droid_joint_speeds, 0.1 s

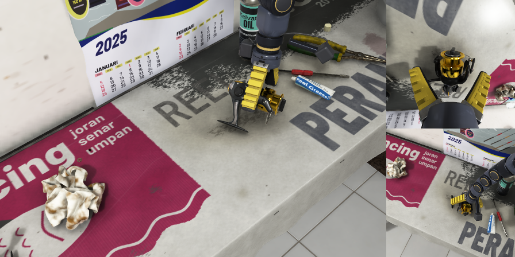R joints -15 20 4 22 13 6 45, 476 123 46, 20 17 -96, 74 61 26, 82. Camera 785 619 564, -23 -66 -72, -92 39 -6

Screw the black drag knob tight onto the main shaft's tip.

[-0.02, 0.02, 0.02, -0.01, 0.01, -0.01, -0.02, 0.07]
